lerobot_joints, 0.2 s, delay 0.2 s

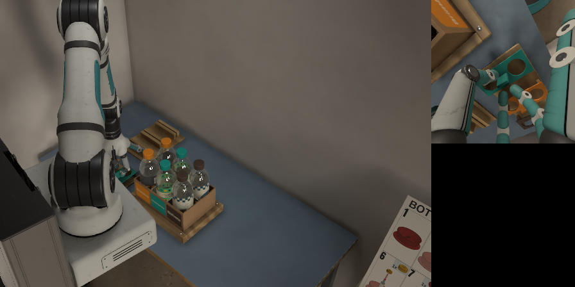R joints -56 49 113 0 18 -44, 313 380 76, 0 0 -100, -17 98 0, 28, tips 0 -26 146, 112 -37 130, 12 16 147, -11 16 147, -113 -37 129. Torso joints 792. Base. Camera -215 -757 1294, 47 57 -67, 78 -62 2
{"j1.pos": -56.2, "j2.pos": 49.1, "j3.pos": 112.8, "j4.pos": 0.1, "j5.pos": 18.2, "j6.pos": -43.9, "grip.pos": 18, "thumb_x.pos": 0.0, "thumb_y.pos": -26.0, "thumb_z.pos": 146.4, "index_x.pos": 111.8, "index_y.pos": -36.5, "index_z.pos": 130.2, "middle_x.pos": 11.8, "middle_y.pos": 16.4, "middle_z.pos": 147.0, "ring_x.pos": -11.5, "ring_y.pos": 15.9, "ring_z.pos": 147.0, "little_x.pos": -113.3, "little_y.pos": -36.8, "little_z.pos": 128.7, "t1.pos": 792.2, "forward.pos": 0.0, "left.pos": 0.0, "turn_left.pos": 0.0}

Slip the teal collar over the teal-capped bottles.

{"j1.pos": -56.3, "j2.pos": 52.1, "j3.pos": 111.4, "j4.pos": 0.1, "j5.pos": 16.5, "j6.pos": -43.8, "grip.pos": 8, "thumb_x.pos": 0.0, "thumb_y.pos": -17.6, "thumb_z.pos": 146.5, "index_x.pos": 113.4, "index_y.pos": -37.0, "index_z.pos": 129.2, "middle_x.pos": 6.8, "middle_y.pos": 9.5, "middle_z.pos": 146.4, "ring_x.pos": -6.5, "ring_y.pos": 9.2, "ring_z.pos": 146.4, "little_x.pos": -112.8, "little_y.pos": -37.1, "little_z.pos": 129.1, "t1.pos": 792.3, "forward.pos": 0.0, "left.pos": 0.0, "turn_left.pos": 0.0}
